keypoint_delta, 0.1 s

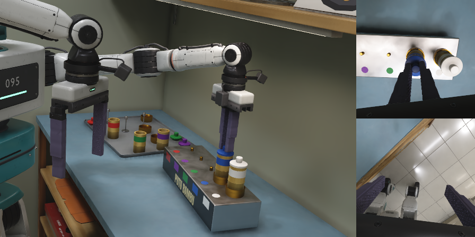R -166 375 879, 0 100 0, -38 0 -92, 128. L 177 441 1220, 1 100 0, 51 -1 -86, 17. Base. Camera 637, 3 29 96, 100 -9 0

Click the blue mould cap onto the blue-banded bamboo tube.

R502501500500500500500500500 L502518499488500516504500488
